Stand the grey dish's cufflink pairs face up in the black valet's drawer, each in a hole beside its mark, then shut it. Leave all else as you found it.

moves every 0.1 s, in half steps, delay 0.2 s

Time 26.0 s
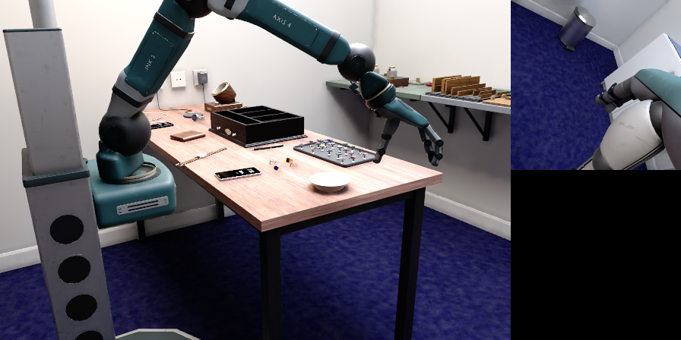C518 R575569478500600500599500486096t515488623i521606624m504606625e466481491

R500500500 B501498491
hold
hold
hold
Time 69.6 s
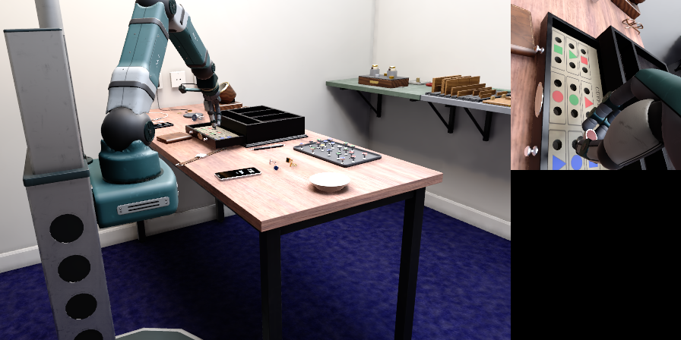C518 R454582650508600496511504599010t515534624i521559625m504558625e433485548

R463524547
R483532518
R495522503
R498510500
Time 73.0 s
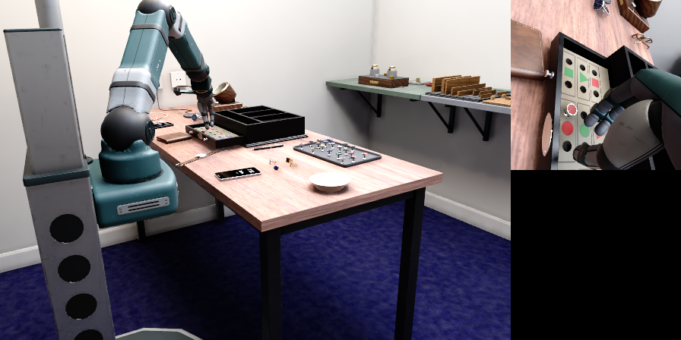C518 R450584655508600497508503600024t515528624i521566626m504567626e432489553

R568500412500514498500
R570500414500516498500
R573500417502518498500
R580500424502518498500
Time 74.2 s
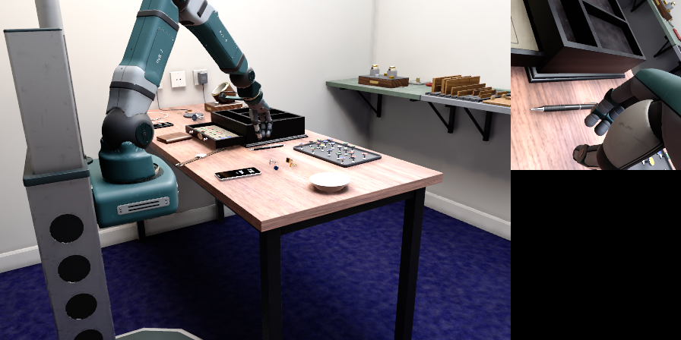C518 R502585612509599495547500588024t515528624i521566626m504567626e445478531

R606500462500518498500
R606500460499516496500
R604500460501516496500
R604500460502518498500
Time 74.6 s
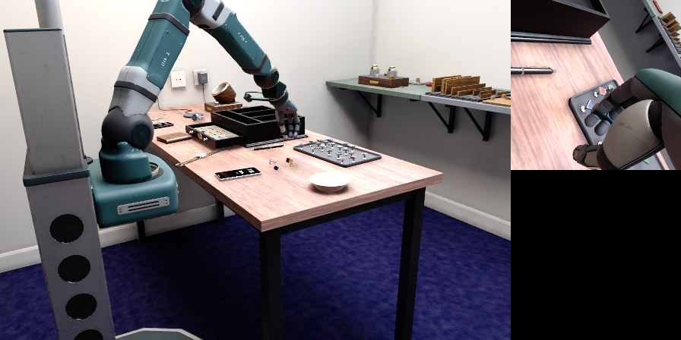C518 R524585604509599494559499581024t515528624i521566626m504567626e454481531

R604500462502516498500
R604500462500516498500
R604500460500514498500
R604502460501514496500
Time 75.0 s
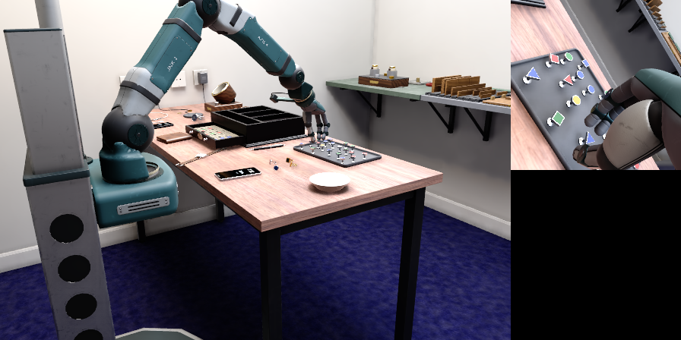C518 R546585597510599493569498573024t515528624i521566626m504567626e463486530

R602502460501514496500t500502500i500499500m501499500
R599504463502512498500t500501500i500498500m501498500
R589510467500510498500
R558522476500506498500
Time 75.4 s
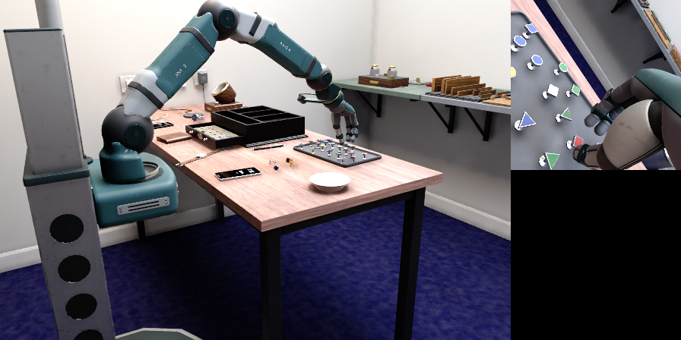C518 R568585589511599492576497565023t515528624i521566626m504566626e474493530

R526530488
R507522494502502498500
R504510497
hold
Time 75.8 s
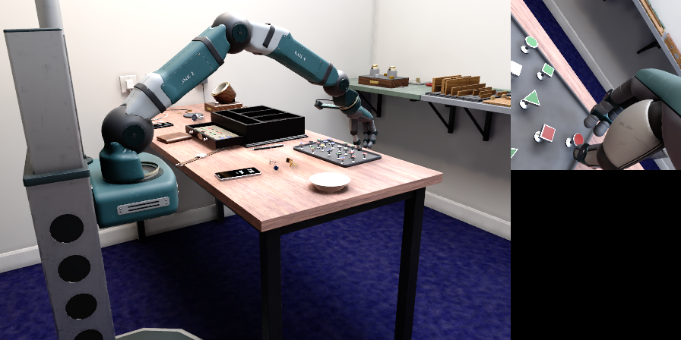C518 R578590585511599492578497562021t515529624i521565626m505565626e482501530

R500500500
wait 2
R502510502
R503522505
R503526504
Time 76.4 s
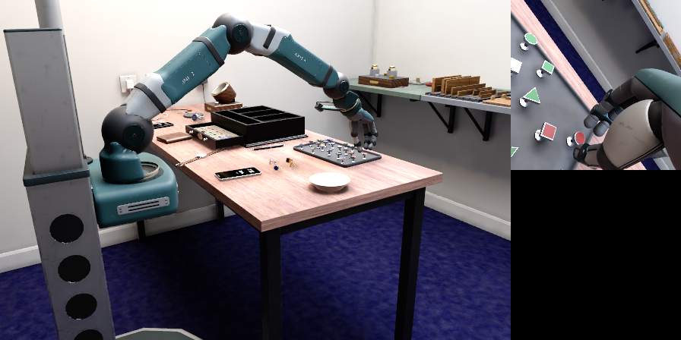C518 R578591584511599492579496561021t515529624i521564625m505565626e482502530

R502518502
R500510500
R500504500
hold
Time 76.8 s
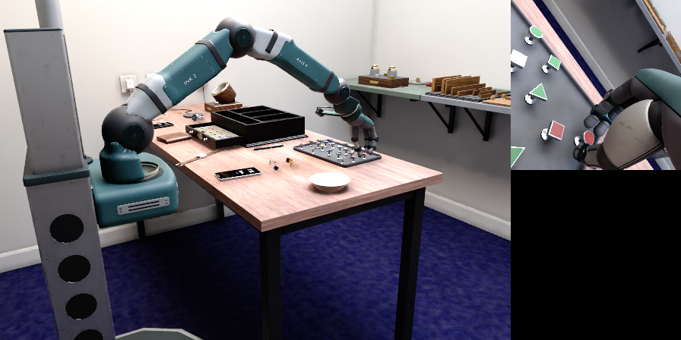C518 R579595585511599492579496561021t515529624i521564625m505565626e483504531

Rt500505500i500495500m500494500
hold
Rt500505500i500494500m500494500
Rt500505500i500494500m500494500
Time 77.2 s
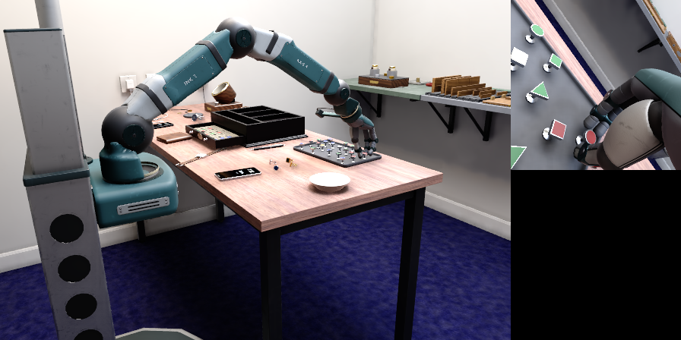C518 R579596585511599492579496561017t515531625i521562626m505562626e484504531

Rt500500499i500499500m500494500
Rt500504499i500498499m500499499
hold
Rt500504499i500498499
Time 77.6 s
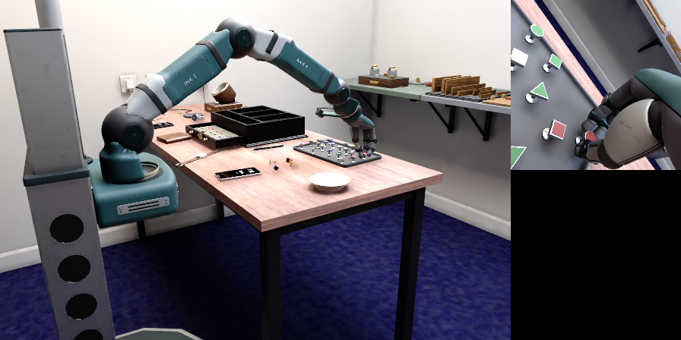C518 R579595585511599492579496561011t515532625i521559626m504557627e484504531

hold
hold
R500472500t501506498i500497499m500498499
R496446501500498500500
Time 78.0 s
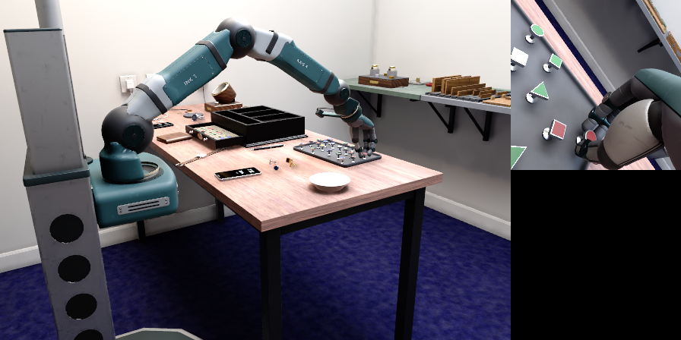C518 R579596585511599492579496561011t515533625i521559625m504558626e484504531

R475434507500496500500
R452440516500494500500t500505499
R428464525498490502500
R409488533498488502500
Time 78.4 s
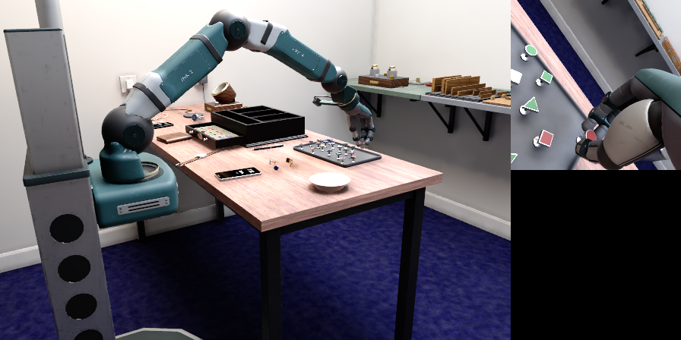C518 R576585586512599492578496563010t515533624i521559625m504558625e480500530

R401498535498486502500
R399498535498484502500
R398500538498484502500i500496499
R398502538498484502500t500506499
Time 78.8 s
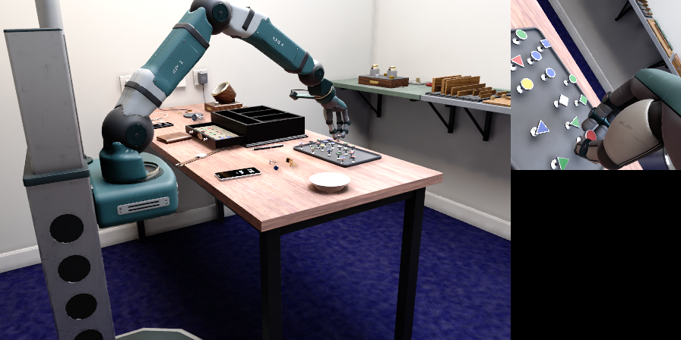C518 R557582593512599493571497570010t515533624i521559625m504558625e470490529

R398500538498484502500t500507498m500497499
R399500537498484502500i499496499
R398500538498482502500t501507498
R398500538498482502500
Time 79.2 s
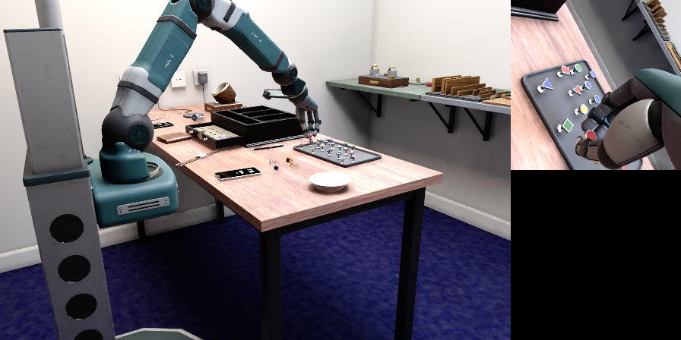C518 R535582600512599493562498578010t515534624i521558626m504558626e460483530

R398498538498482502500i500495498
R398500538498480502500
R396500538498480502500
R396500538498480502500
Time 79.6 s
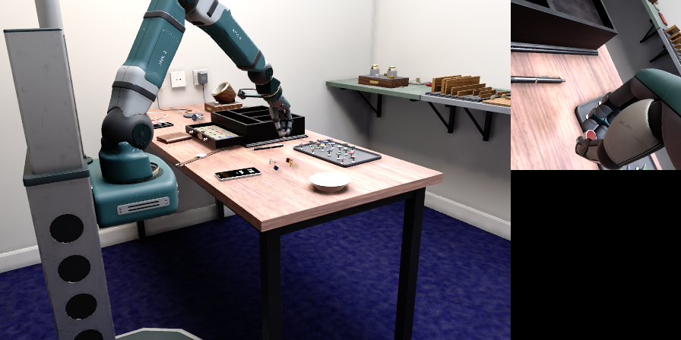C518 R514582608512599494551500586009t515534624i521558625m504558626e451479530

R398500538498480502500
R398500540498478502500
R399498543498478502500
R400500549498478502500
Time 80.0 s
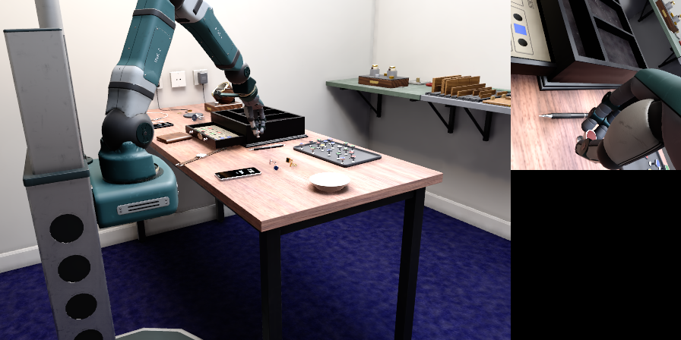C518 R492582616512599494537501593009t515534624i521558625m504558626e443477530

R406500558498478502500
R412500567498480502500
R420500578500480502500
R427500583500482500500
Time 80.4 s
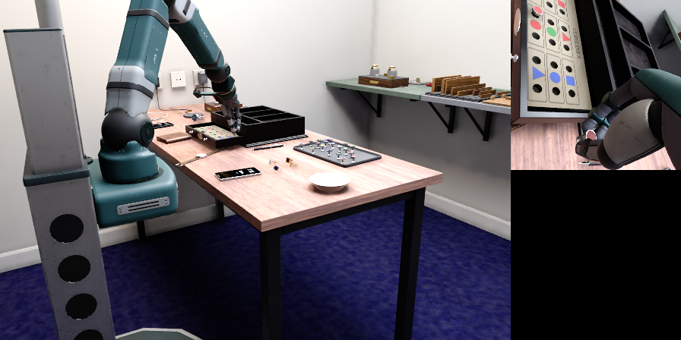C518 R473582627512599494521503598009t515534624i521558625m504558626e437477533

R430500584500484500500
R432500584498484500500
R435506579498486500500
R443514569500488500500
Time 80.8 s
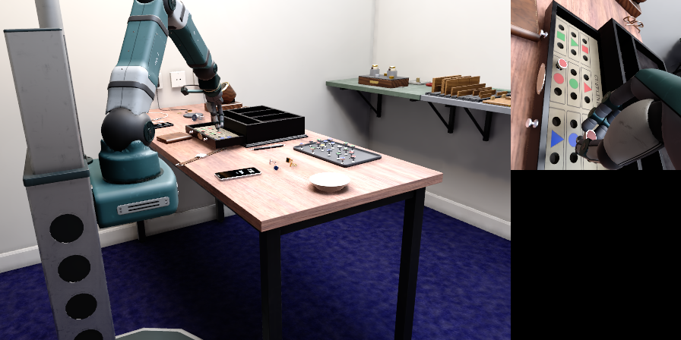C518 R458582644512599495508504600009t515534624i521558625m504558626e434482543

R462524543
R483530516
R496522503502500500500t500505499i499496499
R498510498t500504499i499497499m500498499
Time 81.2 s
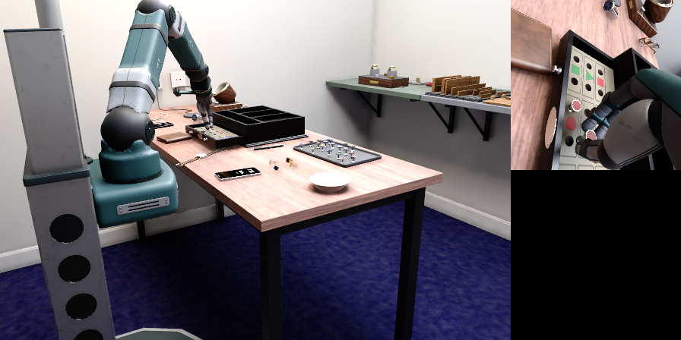C518 R448586656512599495501505600009t515534624i521558625m504558626e432489553

hold
hold
R500500500500500500500
hold
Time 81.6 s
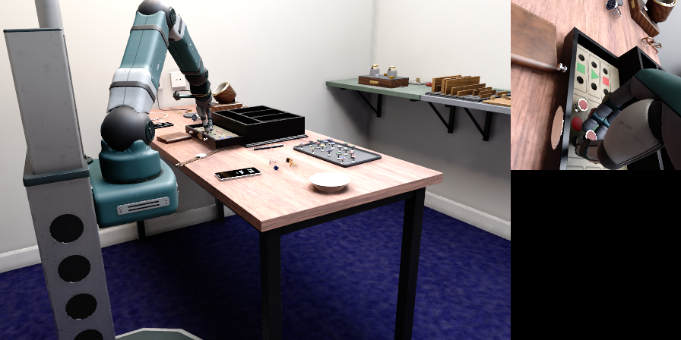C518 R448588656512599496501504600010t515533625i521558625m504558625e432490554

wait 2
R500502500
R498506498
R498510498
R500508498
R500506500
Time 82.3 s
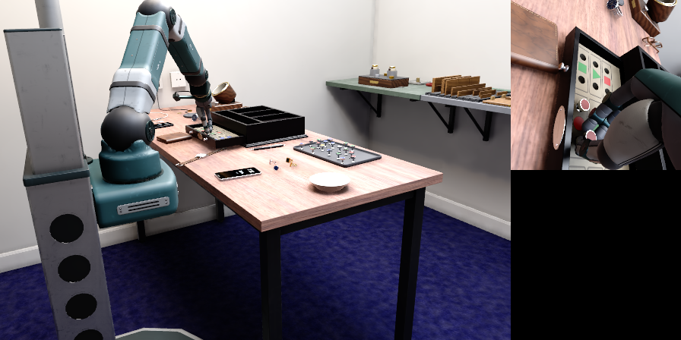C518 R448589656512599496501504600010t515533625i521558625m504558625e432490555

R500502500
hold
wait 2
R500502500t500504499i500498500m500499500
Rt500501500i500499500
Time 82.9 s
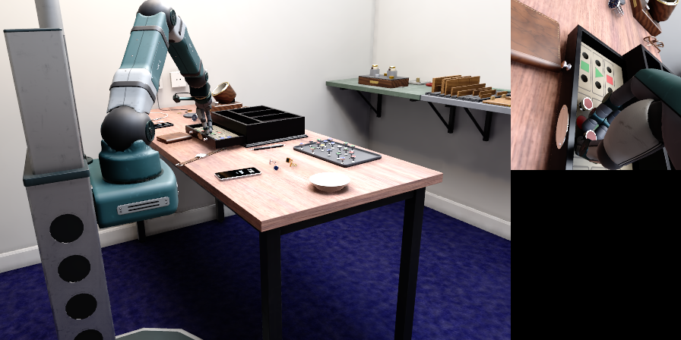C518 R448590656512599496501504600010t515533625i521558625m504558625e432491555

Rt500499500i500501500m500501500
Rt500497500i500503500m500503500
Rt500497500i500504500m500504500
hold
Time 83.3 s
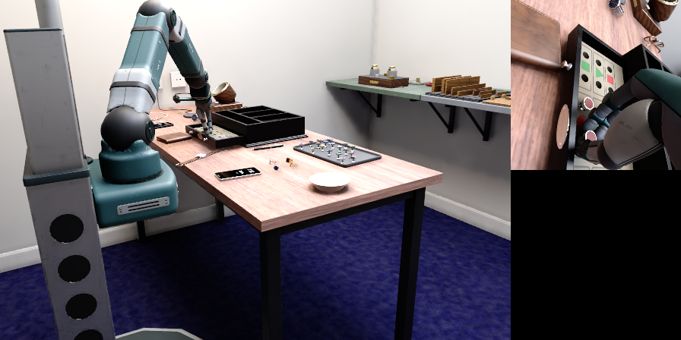C518 R448590656512599496501504600012t515532625i521559626m504558626e432491555

Rt500499500m500503500
Rt500501500
R502496498t500496500i500505500m500505500
R503478495m500505500
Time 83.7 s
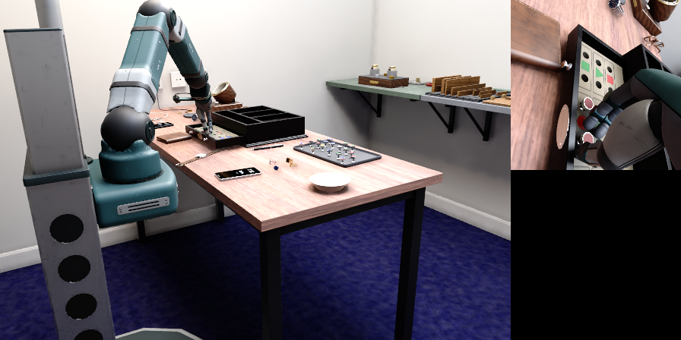C518 R448590656512599496501504600018t515530625i521563626m504563626e432491555

R510460488
R531468461502504498500
R552488434501506496500
R563498420501508496500
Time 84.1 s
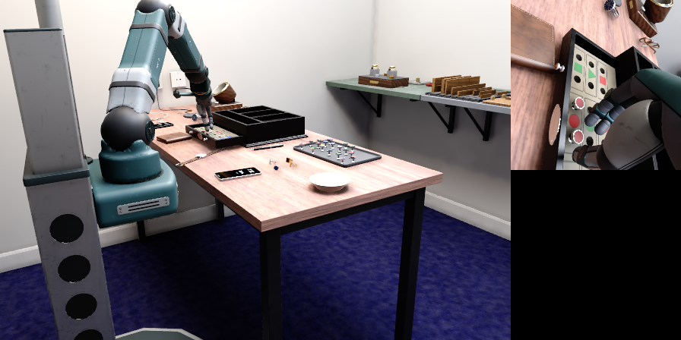C518 R449585654512599496501504600027t515526625i521567626m504568626e432489553

R567500419501508494500
R569500418501510494500
R571500420501510494500
R577500427501512494500
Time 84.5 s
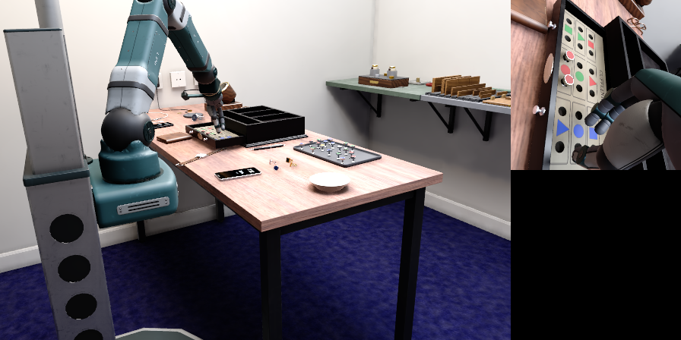C518 R462585637516599496507502600027t515526625i521568626m504568626e434481542

R582502434499514494500
R591502444499514494500
R597500453499514494500
R602500460499514494500
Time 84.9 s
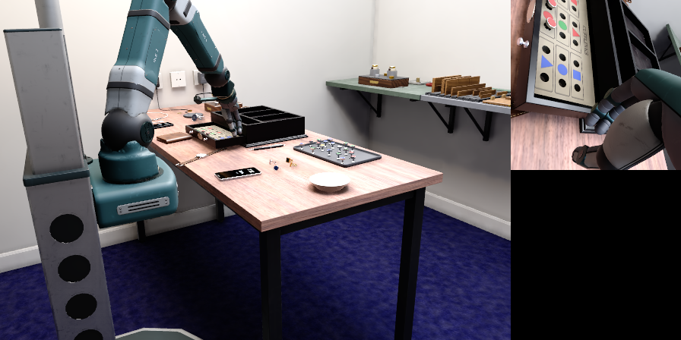C518 R478585622520598495517501599027t515526625i521568626m504568626e438477534

R603500464499514494500
R603500466500512492500
R605502466500512492500
R605500466499512494500
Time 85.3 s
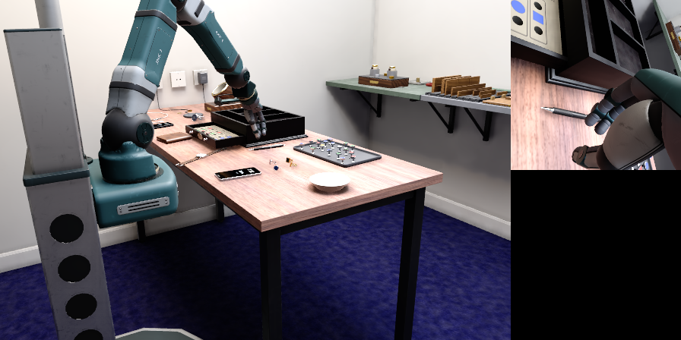C518 R499585614523597493527501596027t515526625i521568626m504568626e444478532

R603502466499512494500
R601500467499512494500
R601500467499512494500
R601500467498510492500
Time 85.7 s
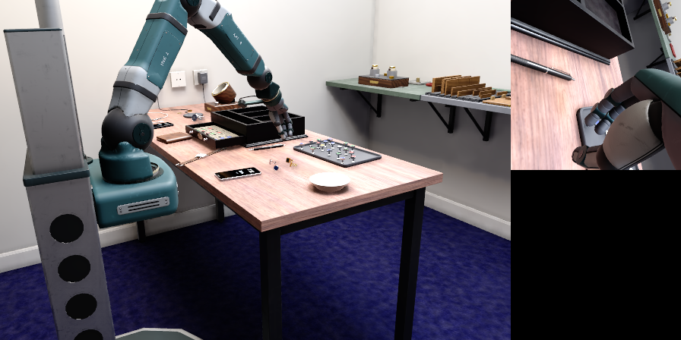C518 R521585608527596490536500593027t515526625i521568626m504568626e452480532

R601502467498510492500
R595506468498508492500
R584512472499508494500
R556522482
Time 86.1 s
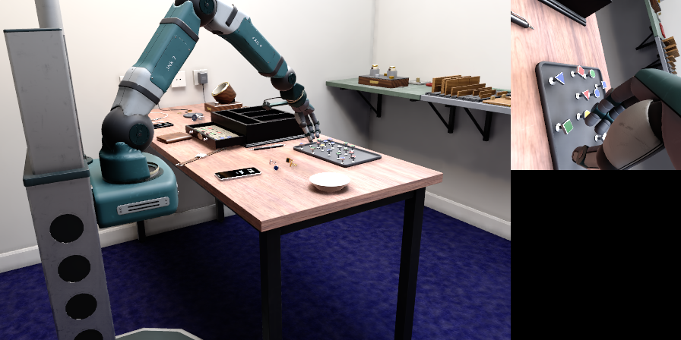C518 R542585601530594486543500590027t515526625i521568626m504568626e461485532

R527530490500502498500
R509522496
hold
hold
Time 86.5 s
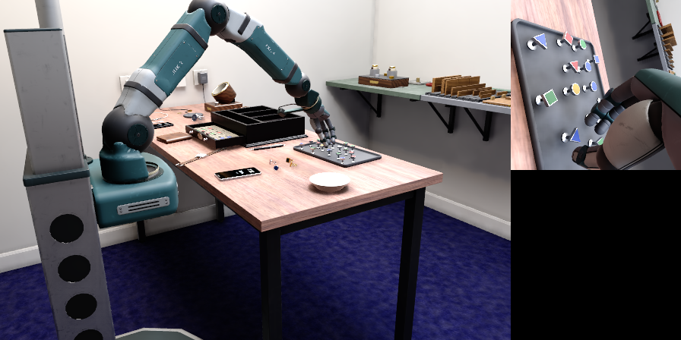C518 R552590598531594484546500589027t515526625i521568626m504568626e468490533

R500500498
hold
R500500500
R500500502
R499510506
R500520508500498500500
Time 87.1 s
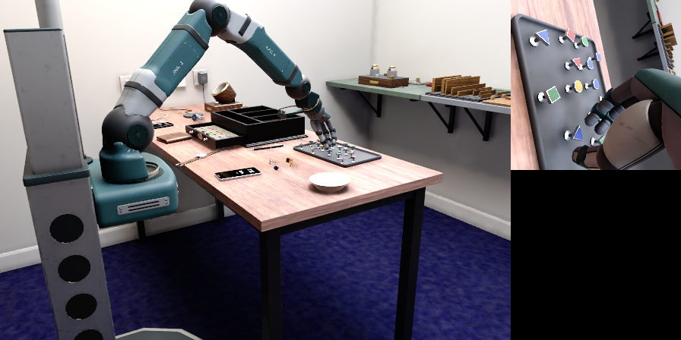C518 R552591597532594484546499589027t515526625i521568626m504568626e468491533

R501524506
R500522502
hold
hold
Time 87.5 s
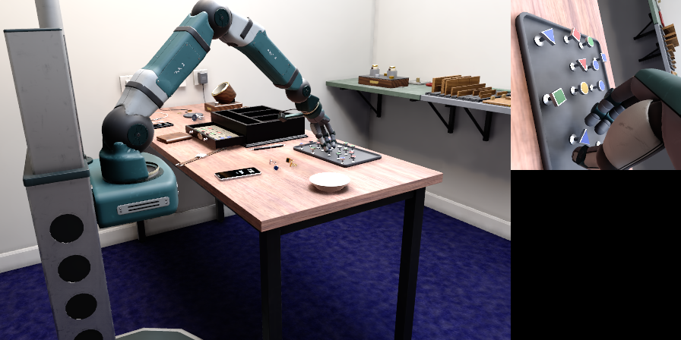C518 R553594599532594484545500589027t515526625i521568626m504568626e470493535

hold
Rt500507500i500494500m500494500
hold
Ri500494500m500494500
Rt501504499i500497499m500498499
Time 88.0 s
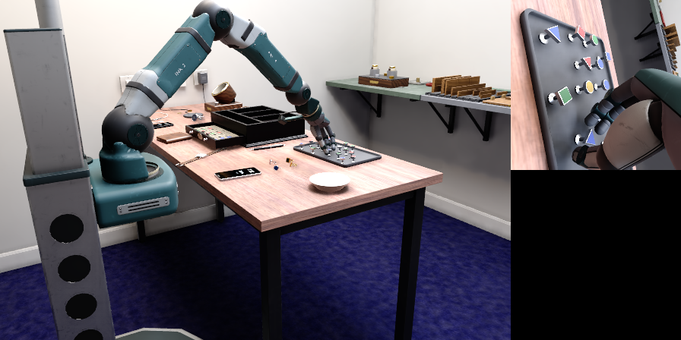C518 R553596599532594485545499589025t515527625i521567626m504567626e470493535

R500500500503504504500t500504499i500497499m500499499
R502500500508512507500m500499499
R504500499511518512500t500499500i500501500m500499500
R505498497511522514500
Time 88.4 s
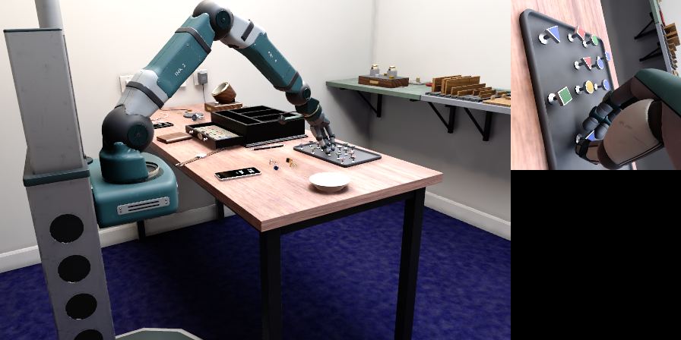C518 R552596599531594485546499589012t515534624i521560625m504561625e470493535

R504498497511522514500
R504498499511520512500
R502500500508514509500
hold
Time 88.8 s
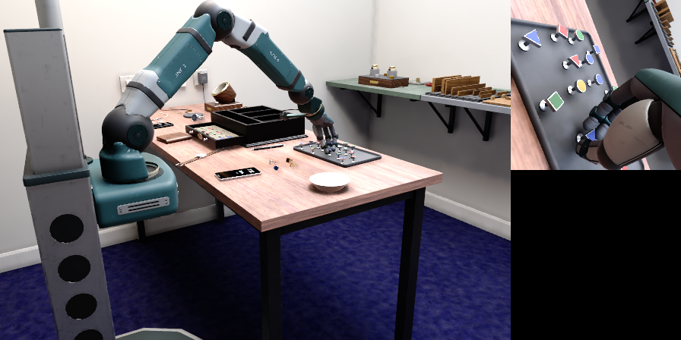C518 R553595599520597489559497581012t515533624i521561625m504560625e471494535

hold
R500500500500500500500
Rt500504500i500496500m500496500
hold
